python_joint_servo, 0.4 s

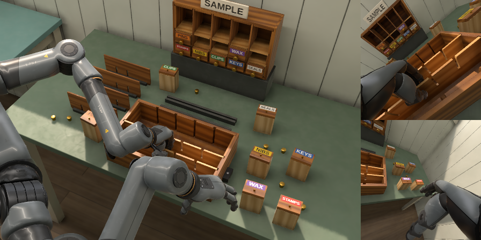R joints -25 79 45 133 71 -84 43, 442 -436 261, -1 -1 -100, 96 -27 -1, 96, tips 17 -13 122, 29 106 123, 6 107 125, -18 107 121. L joints 91 18 -92 99 54 -95 128, 526 -115 85, 7 2 -100, -90 -42 -8, 15, tips 16 -30 123, 25 -62 125, 6 -61 124, -13 -42 58. Torso joints 614. Base. Camera 71 -846 1164, 39 56 -73, 81 -58 0
right.servo_j([-0.443, 1.386, 0.777, 2.320, 1.248, -1.471, 0.753])
right.gripper.move(0.096)
right.move_thumb(0.017, -0.013, 0.122)
right.move_index(0.029, 0.106, 0.123)
right.move_middle(0.006, 0.107, 0.125)
right.move_ring(-0.018, 0.107, 0.121)
left.servo_j([1.584, 0.318, -1.612, 1.733, 0.942, -1.662, 2.241])
left.gripper.move(0.015)
left.move_thumb(0.016, -0.030, 0.123)
left.move_index(0.025, -0.062, 0.125)
left.move_middle(0.006, -0.061, 0.124)
left.move_ring(-0.013, -0.042, 0.058)
torso.move(0.614)
base.move(0.000, 0.000, 0.000)

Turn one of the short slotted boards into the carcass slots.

right.servo_j([-0.447, 1.385, 0.780, 2.321, 1.248, -1.470, 0.753])
right.move_index(0.029, 0.106, 0.124)
left.servo_j([1.608, 0.330, -1.601, 1.746, 0.967, -1.669, 2.237])
left.gripper.move(0.020)
left.move_thumb(0.016, -0.029, 0.123)
left.move_index(0.025, -0.065, 0.125)
left.move_middle(0.006, -0.065, 0.124)
left.move_ring(-0.013, -0.040, 0.067)
